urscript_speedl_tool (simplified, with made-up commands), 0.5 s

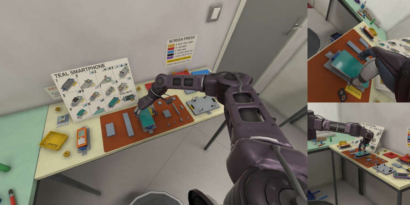R -42 536 391, 0 100 0, -94 0 -35, 70, tips 13 -2 104, 20 81 105, 5 81 105, -8 34 55, -18 33 50. Base. Head -20 49. Camera 581, 0 75 66, 100 0 0

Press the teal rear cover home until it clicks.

speedl(in_tool([-0.004, 0.004, -0.005, 0.00, 0.00, 0.00]), a=5)
rq_move(133)
set_thumb([0.000, 0.030, 0.000])
set_index([0.000, -0.033, 0.000])
set_middle([0.000, -0.032, 0.001])
set_ring([0.000, 0.000, 0.000])
set_little([0.000, 0.000, 0.000])
set_base([0.000, 0.000, 0.000])
set_head([0.00, 0.00])
